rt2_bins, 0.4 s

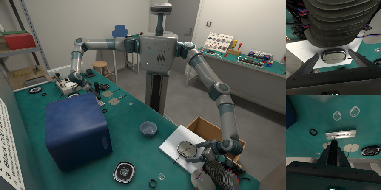R 345 -460 102, -37 43 -83, -75 -66 0, 33. L 667 357 33, -27 -51 -82, 88 -47 1, 128. Base. Camera 1245 160 825, -80 -19 -57, -24 97 2

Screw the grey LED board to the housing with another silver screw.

0 128 128 132 128 128 128 207 128 128 129 128 128 128 80 128 128 128
